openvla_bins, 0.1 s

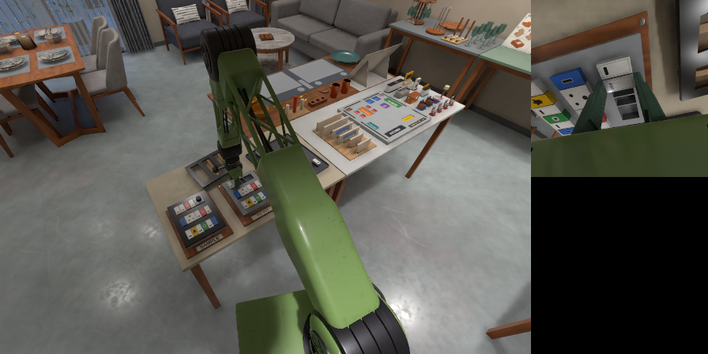R -155 31 1225, 0 65 76, -55 -63 55, 44. Head -11 49. Camera 987, 0 -66 -75

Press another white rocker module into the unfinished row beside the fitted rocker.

128 129 129 128 128 128 92 128 128
